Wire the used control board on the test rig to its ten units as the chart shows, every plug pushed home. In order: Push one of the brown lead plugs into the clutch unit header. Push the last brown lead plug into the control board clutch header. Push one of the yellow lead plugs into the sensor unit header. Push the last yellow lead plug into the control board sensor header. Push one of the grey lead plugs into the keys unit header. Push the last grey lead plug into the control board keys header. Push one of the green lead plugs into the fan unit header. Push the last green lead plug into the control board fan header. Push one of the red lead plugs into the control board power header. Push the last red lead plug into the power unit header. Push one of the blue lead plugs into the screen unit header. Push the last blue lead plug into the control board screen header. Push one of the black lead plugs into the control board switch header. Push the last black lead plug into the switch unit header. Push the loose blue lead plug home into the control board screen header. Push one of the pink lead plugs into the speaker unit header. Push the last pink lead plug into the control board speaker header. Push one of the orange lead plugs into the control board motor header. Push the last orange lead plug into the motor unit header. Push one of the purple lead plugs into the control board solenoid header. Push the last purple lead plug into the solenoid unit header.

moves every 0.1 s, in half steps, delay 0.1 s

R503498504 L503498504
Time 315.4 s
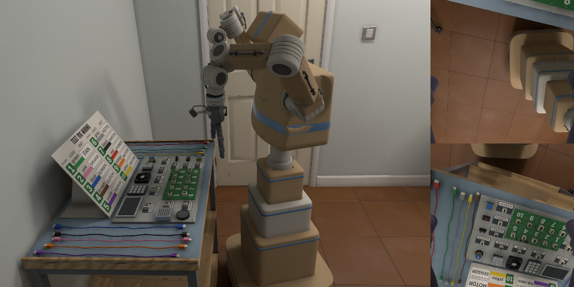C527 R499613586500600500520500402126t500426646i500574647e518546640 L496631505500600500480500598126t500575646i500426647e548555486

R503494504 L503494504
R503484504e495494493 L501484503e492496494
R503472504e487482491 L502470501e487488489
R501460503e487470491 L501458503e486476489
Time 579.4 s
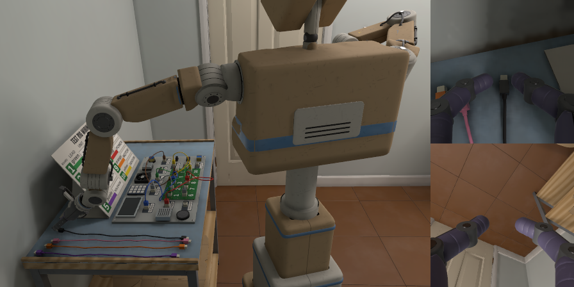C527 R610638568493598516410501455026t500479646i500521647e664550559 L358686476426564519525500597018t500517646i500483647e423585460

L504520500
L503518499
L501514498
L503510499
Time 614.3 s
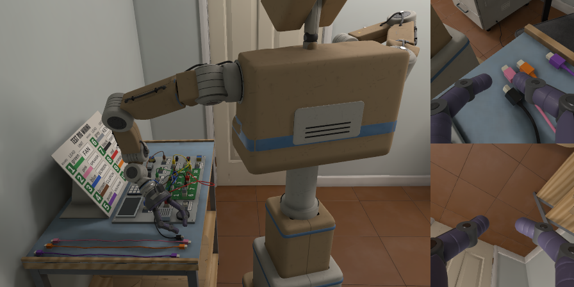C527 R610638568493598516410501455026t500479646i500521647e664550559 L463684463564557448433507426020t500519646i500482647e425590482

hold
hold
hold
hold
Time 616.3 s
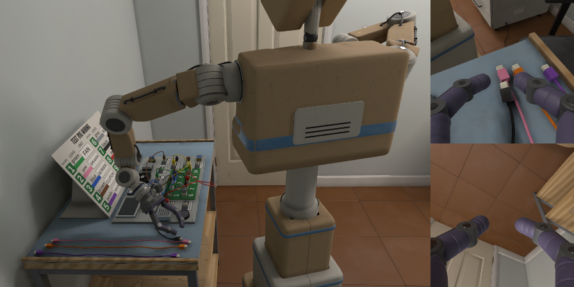C527 R610638568493598516411501455026t500479646i500521647e664550559 L460684461571556456453490412023t500520646i500480647e425590478

L494498490494486504500
hold
L501496498500500500500
hold
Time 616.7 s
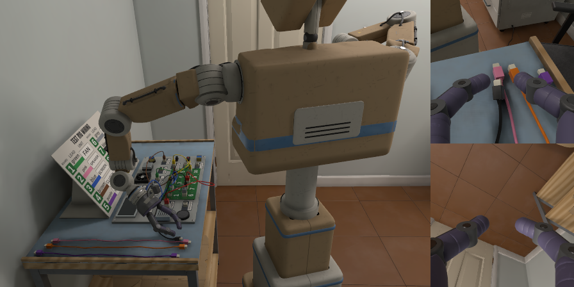C527 R610638568493598516410501455026t500479646i500521647e664550559 L459684460573555460461485409023t500520646i500480647e425591476

hold
L502508496503500499500t500499500i500501500
L502520496505500498500t500495498i500508497
L503524499505500498500t500499500i500501500
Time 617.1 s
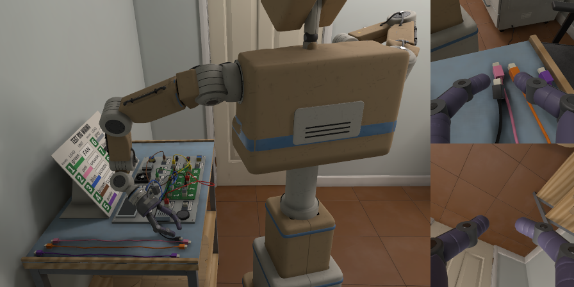C527 R610638569493598516410501455026t500479646i500521647e664550559 L459685460573555460461486409022t500520646i500481647e425591477

L503522499504500500500t500493498i500510497
L503520499t500501501i500498501
L503518499
L503514499i500495502
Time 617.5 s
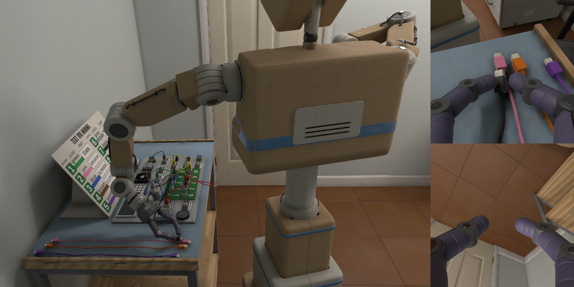C527 R610638568493598516411501455026t500479646i500521647e664550559 L459690460574555462461489409013t500516645i500486645e427596478

L501510498
L501506498t500501500
hold
hold
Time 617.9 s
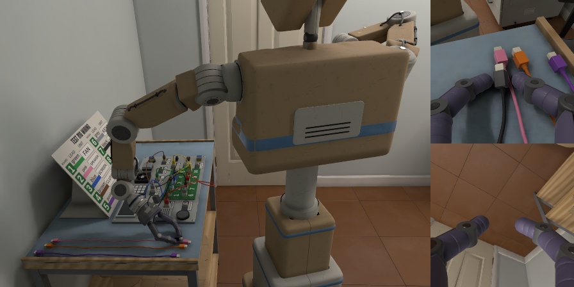C527 R610638569493598516410501455026t500479646i500521647e664550559 L459693460574555462461489409019t500518646i500482647e428598479

hold
Lt500495500i500505500
hold
Li500505500
Lt500495500i500505500
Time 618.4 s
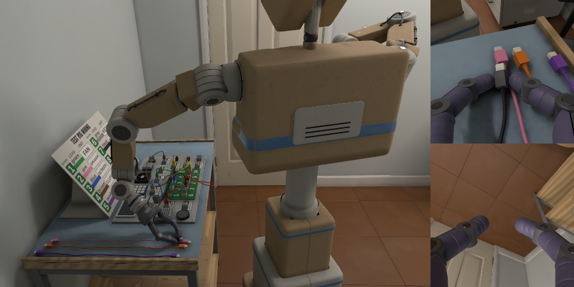C527 R610638569493598516410501455026t500479646i500521647e664550559 L459693460574556462461489409012t500514646i500486647e428598479

Lt500499500i500503500
Lt500490496i500515494
Lt500482491i500527486
Lt500483492i500525487
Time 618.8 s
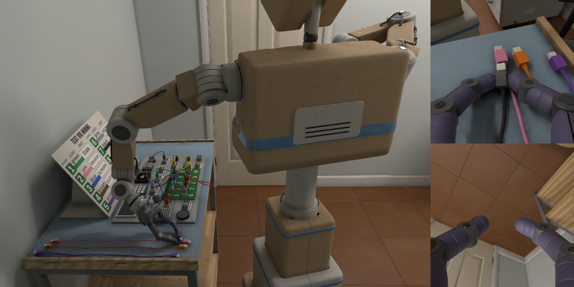C527 R610638568493598516411501455026t500479646i500521647e664550559 L459693460574556462461489409008t500513646i500488647e428598479

Lt500485493i500522489
L503496499
hold
hold
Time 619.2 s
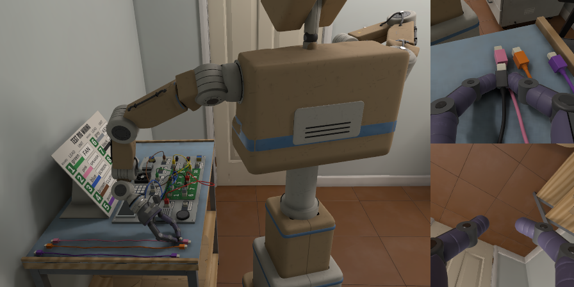C527 R610638568493598516411501455026t500479646i500521647e664550559 L459693460574556462461489409006t500512646i500489646e428598479

L503486499
L501466498502500501500
L497442501504504506500
L496420503505510512500
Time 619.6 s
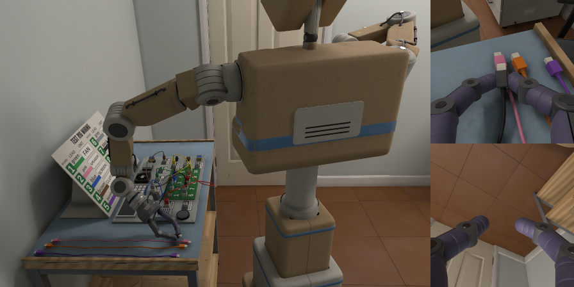C527 R610638569493598516410501455026t500479646i500521647e664550559 L459689460573557462461489409006t500512646i500489646e426595478

L493400510511518519500t500483492i500524487
L491386518515522523500t500480490i500528484
L488392543519528529500t500477488i500532481
L486418578522532533500t500475486i500536477
